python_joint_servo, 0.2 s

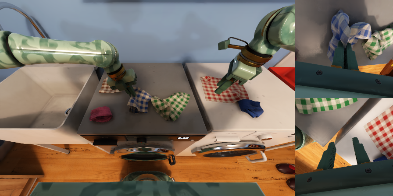R joints 108 66 -84 117 137 -114 33, 447 -290 1015, 6 10 -99, 83 -55 -1, 37. L joints 114 34 -109 106 124 -69 86, 478 72 936, -1 -32 -95, 0 -95 32, 4. Torso joints 269. Base. Head 0 52. Camera 171 0 1297, 62 0 -78, 0 -100 0
right.servo_j([1.880, 1.149, -1.469, 2.040, 2.391, -1.996, 0.579])
right.gripper.move(0.037)
left.servo_j([1.982, 0.590, -1.901, 1.855, 2.167, -1.202, 1.493])
left.gripper.move(0.004)
torso.move(0.269)
base.move(0.000, 0.000, 0.000)
head.move(0.001, 0.902)

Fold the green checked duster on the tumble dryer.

left.servo_j([1.894, 0.706, -1.868, 1.873, 2.136, -1.129, 1.362])
left.gripper.move(0.000)
head.move(0.004, 0.902)
